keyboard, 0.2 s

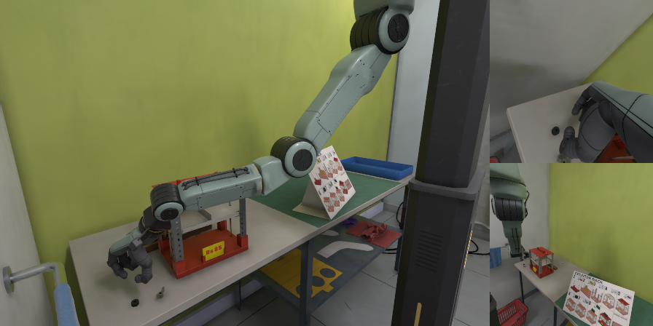R -310 455 583, 0 100 0, -93 0 36, 16, tips 22 32 129, 23 81 131, 8 52 90, -13 48 80. Base. Camera 528, -1 24 97, 100 2 0

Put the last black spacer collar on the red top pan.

> f13 x1
